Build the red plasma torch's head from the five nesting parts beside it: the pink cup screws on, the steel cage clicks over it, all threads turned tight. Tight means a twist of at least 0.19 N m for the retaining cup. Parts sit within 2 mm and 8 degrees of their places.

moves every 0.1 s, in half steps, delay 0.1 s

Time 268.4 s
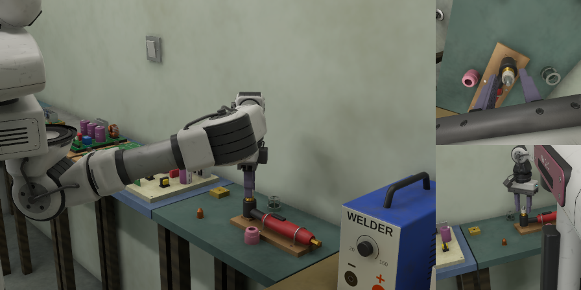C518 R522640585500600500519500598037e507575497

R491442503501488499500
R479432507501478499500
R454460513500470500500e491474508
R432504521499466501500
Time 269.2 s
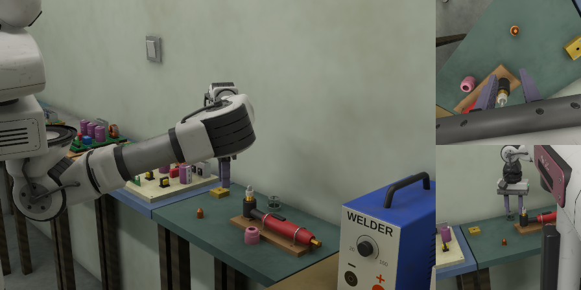C518 R505637591500600500483500599037e506571500

R436560520500464500500
R442556517500468500500
R457544513500476500500
R474532508500484500500
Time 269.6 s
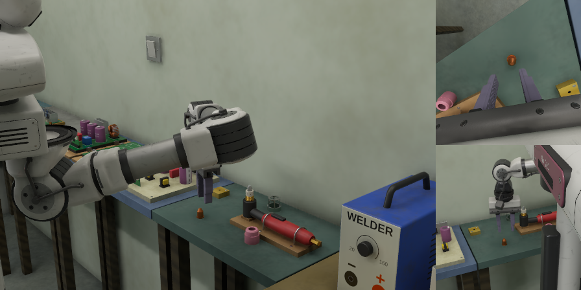C518 R492649595501600500460500592037e508577506

R489516503
hold
hold
hold
R501512501
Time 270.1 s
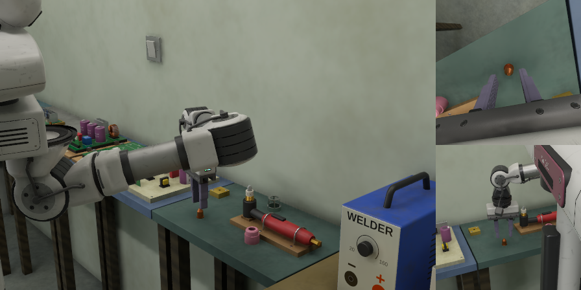C518 R490652595501600500456500590037e508579508

R501522501
R499526501
R499522501
R500522500
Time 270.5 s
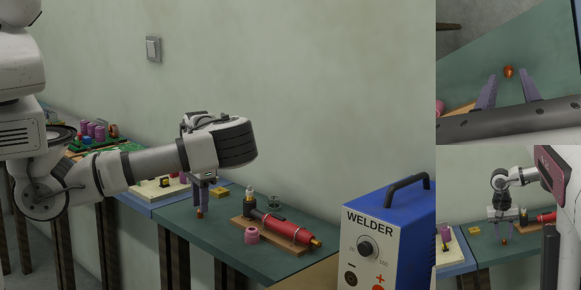C518 R490655596501600500456500590037e508581509

R501520499500500500476
R500514500
hold
hold
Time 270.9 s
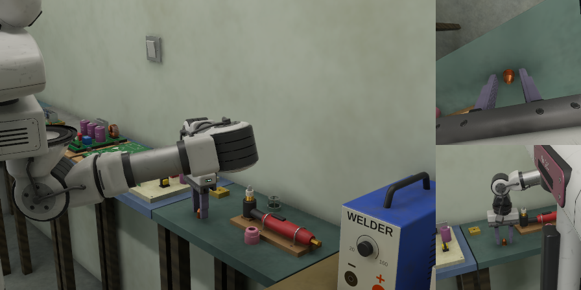C518 R490659596501600500456500590037e509583509

R500500500
hold
hold
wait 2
R503484500
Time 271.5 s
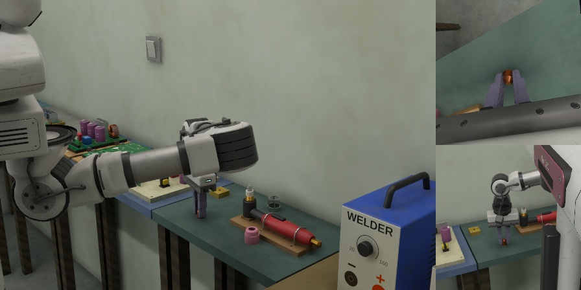C518 R490659596501600500456500590016e509583509

R507464499
R526440492
R546424484
R564420480
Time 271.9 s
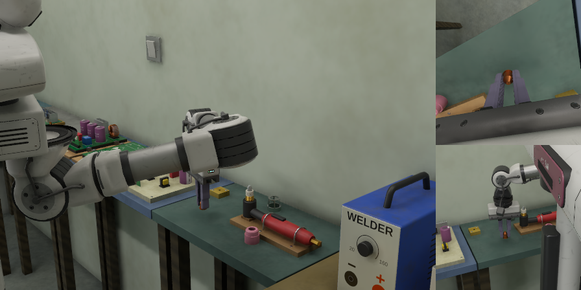C518 R493651595501600500456500590016e508580507

R574426479
R580432476
R583434476
R583446476
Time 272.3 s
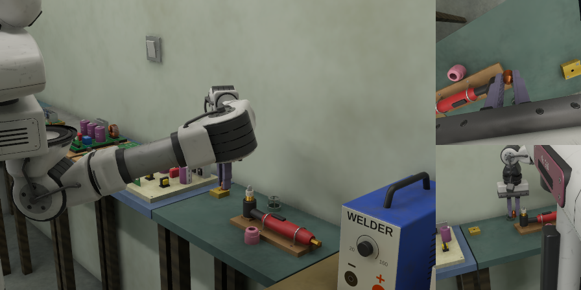C518 R509635590500600500456500590016e507574500

R577464476
R556492483
R528512492
R509516497
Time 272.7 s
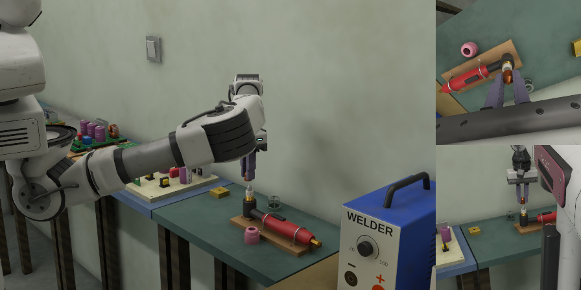C518 R522630586500600500456500590016e506573497

hold
hold
hold
R500506500
R500512500
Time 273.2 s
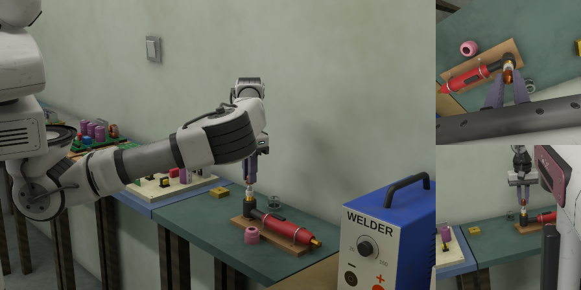C518 R522631585501600500456500590016e507574496

R500516500
R500516500
R500516500
R500516500500500500522
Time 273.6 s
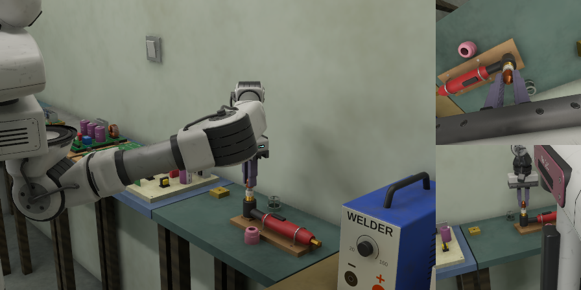C518 R522634585501600500456500590016e507575496

R500512500
hold
hold
hold
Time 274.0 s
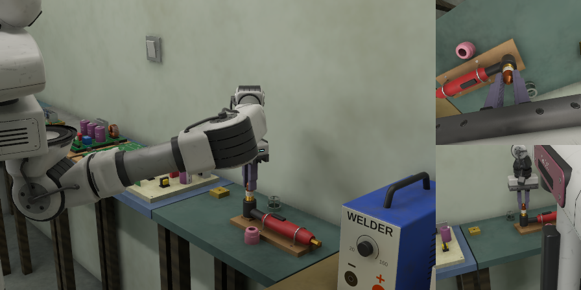C518 R523636585501600500456500590016e507576496

R500502500
hold
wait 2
R500484500500500500516
R499466499
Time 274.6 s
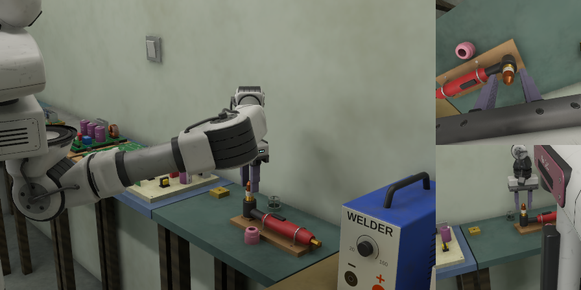C518 R523637585501600500456500590038e507576496

R499438496500494500500
R502422487500490500500
R502438462500488500500
R501476435500486500500
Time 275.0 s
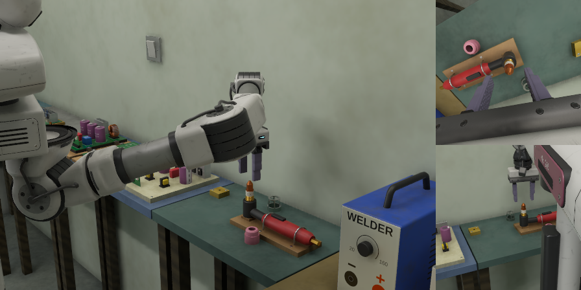C518 R522625584500600500453500588054e506572495

R500524422500486500500
R499556426500486500500
R499578432499486501500
R500582442499486501500
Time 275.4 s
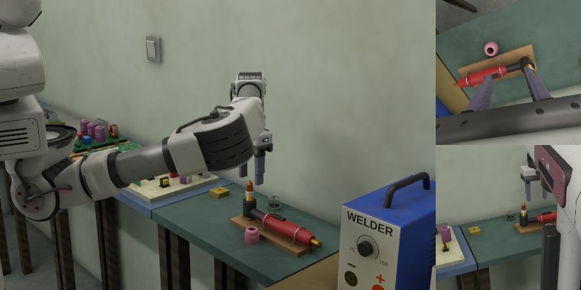C518 R522627570501600501444500583054e504573481

R500584453500486500500
R499580467500488500500
R499562482500492500500
R500538494500496500500
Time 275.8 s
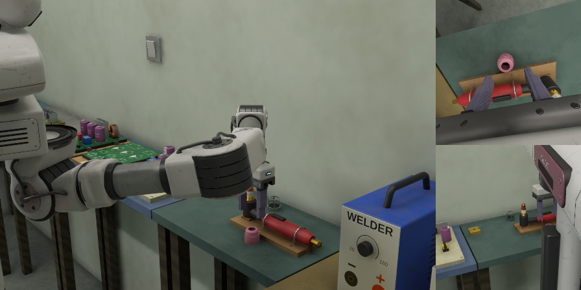C518 R522644560500600500436500577054e504582472

R500518500500498500500
R500506500
hold
hold
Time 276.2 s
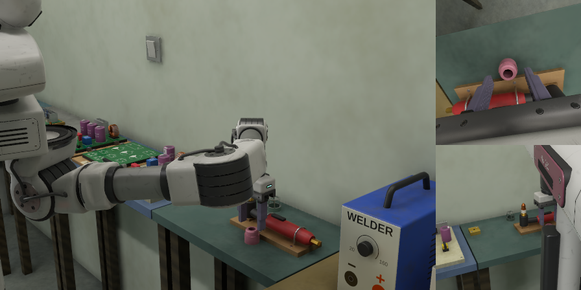C518 R522650559500600500435500576054e504584471

R500510500
R500524500
R500534500
R500536500
R500530500
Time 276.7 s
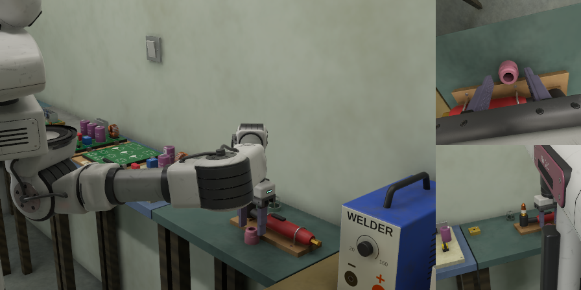C518 R522654559500600500435500576054e504586471

R500522500500500500478
R500514500
hold
hold
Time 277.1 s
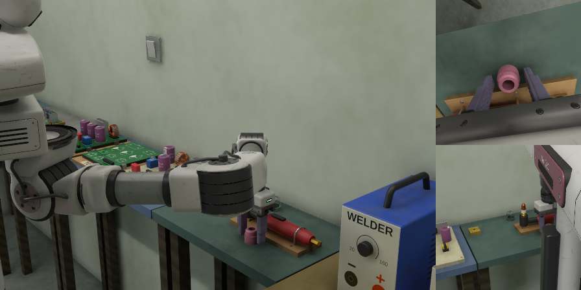C518 R522659559500600500435500576045e505589471

hold
R500500500
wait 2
R500482500
R501460501
